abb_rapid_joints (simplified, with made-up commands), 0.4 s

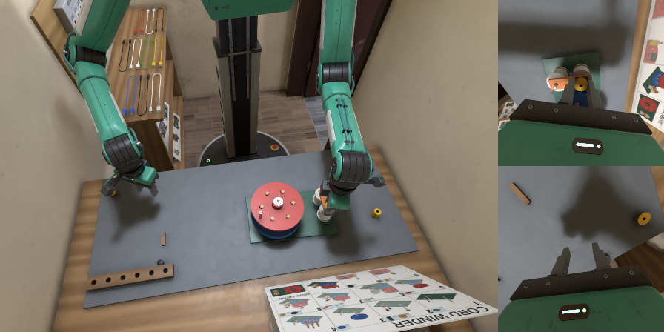R joints -11 40 -9 105 -143 84 48, 390 -414 80, 0 0 -100, -53 -85 -1, 44. L joints 23 -1 -19 77 7 -99 84, 596 119 117, 0 0 -100, 91 -42 0, 24. Torso joints 846. Base. Camera 878 -198 851, -54 14 -83, 24 97 0
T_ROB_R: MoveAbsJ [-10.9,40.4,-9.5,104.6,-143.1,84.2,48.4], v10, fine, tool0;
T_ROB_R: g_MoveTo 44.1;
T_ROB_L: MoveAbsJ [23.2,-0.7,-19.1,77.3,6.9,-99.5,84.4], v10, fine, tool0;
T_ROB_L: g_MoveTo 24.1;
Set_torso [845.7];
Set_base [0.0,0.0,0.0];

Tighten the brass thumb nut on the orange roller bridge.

T_ROB_R: MoveAbsJ [-10.9,40.4,-9.5,104.5,-143.0,84.1,48.3], v10, fine, tool0;
T_ROB_L: MoveAbsJ [27.2,7.2,-31.2,76.9,19.5,-97.2,41.0], v150, fine, tool0;
T_ROB_L: g_MoveTo 12.0;
Set_base [0.0,-0.1,0.0];
